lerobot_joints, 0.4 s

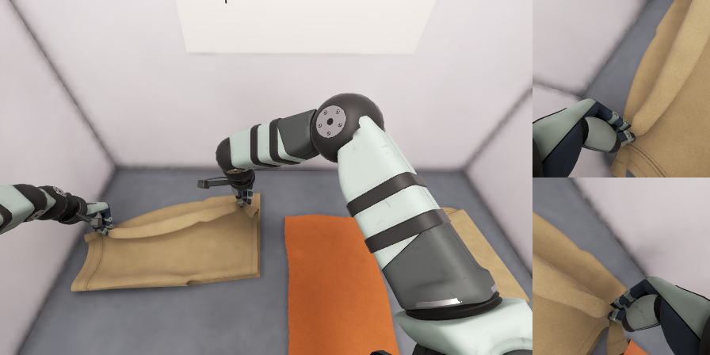R joints 111 2 40 79 47 -8 7, 565 -83 922, -27 8 -96, 91 -30 -28, 0, tips 12 32 104, 18 42 106, 4 43 105, -10 39 103. L joints 108 26 21 70 14 -20 -48, 602 289 892, -24 8 -97, -92 31 26, 0, tips 14 -32 104, 18 -43 106, 4 -41 104, -11 -38 102. Torso joints 793. Base. Head -17 49. Camera 131 -22 1523, 63 -20 -75, -29 -96 0
{"right_j1.pos": 110.8, "right_j2.pos": 1.8, "right_j3.pos": 39.9, "right_j4.pos": 79.1, "right_j5.pos": 47.3, "right_j6.pos": -8.0, "right_j7.pos": 7.1, "right_grip.pos": 0, "right_thumb_x.pos": 11.8, "right_thumb_y.pos": 31.8, "right_thumb_z.pos": 104.0, "right_index_x.pos": 18.0, "right_index_y.pos": 42.2, "right_index_z.pos": 105.5, "right_middle_x.pos": 3.6, "right_middle_y.pos": 42.6, "right_middle_z.pos": 105.4, "right_ring_x.pos": -10.4, "right_ring_y.pos": 38.8, "right_ring_z.pos": 102.6, "left_j1.pos": 108.3, "left_j2.pos": 25.5, "left_j3.pos": 20.9, "left_j4.pos": 70.0, "left_j5.pos": 14.3, "left_j6.pos": -19.7, "left_j7.pos": -47.8, "left_grip.pos": 0, "left_thumb_x.pos": 13.9, "left_thumb_y.pos": -31.7, "left_thumb_z.pos": 104.5, "left_index_x.pos": 18.1, "left_index_y.pos": -43.1, "left_index_z.pos": 105.8, "left_middle_x.pos": 3.5, "left_middle_y.pos": -40.7, "left_middle_z.pos": 104.3, "left_ring_x.pos": -10.5, "left_ring_y.pos": -38.0, "left_ring_z.pos": 101.8, "t1.pos": 792.7, "forward.pos": 0.0, "left.pos": 0.0, "turn_left.pos": 0.0, "pan.pos": -17.2, "tilt.pos": 48.7}

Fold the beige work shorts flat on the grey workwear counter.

{"right_j1.pos": 104.3, "right_j2.pos": -0.3, "right_j3.pos": 37.0, "right_j4.pos": 67.2, "right_j5.pos": 44.4, "right_j6.pos": -13.1, "right_j7.pos": 2.5, "right_grip.pos": 0, "right_thumb_x.pos": 18.7, "right_thumb_y.pos": 71.6, "right_thumb_z.pos": 78.2, "right_index_x.pos": 14.8, "right_index_y.pos": 16.5, "right_index_z.pos": 90.3, "right_middle_x.pos": 4.7, "right_middle_y.pos": 30.0, "right_middle_z.pos": 98.3, "right_ring_x.pos": -10.4, "right_ring_y.pos": 38.7, "right_ring_z.pos": 102.6, "left_j1.pos": 103.1, "left_j2.pos": 21.4, "left_j3.pos": 21.1, "left_j4.pos": 61.0, "left_j5.pos": 15.1, "left_j6.pos": -25.2, "left_j7.pos": -46.9, "left_grip.pos": 0, "left_thumb_x.pos": 19.4, "left_thumb_y.pos": -71.3, "left_thumb_z.pos": 78.1, "left_index_x.pos": 14.6, "left_index_y.pos": -16.6, "left_index_z.pos": 90.6, "left_middle_x.pos": 4.4, "left_middle_y.pos": -30.3, "left_middle_z.pos": 97.8, "left_ring_x.pos": -10.5, "left_ring_y.pos": -38.7, "left_ring_z.pos": 102.2, "t1.pos": 792.7, "forward.pos": -0.2, "left.pos": 0.0, "turn_left.pos": 0.0, "pan.pos": -17.2, "tilt.pos": 48.8}
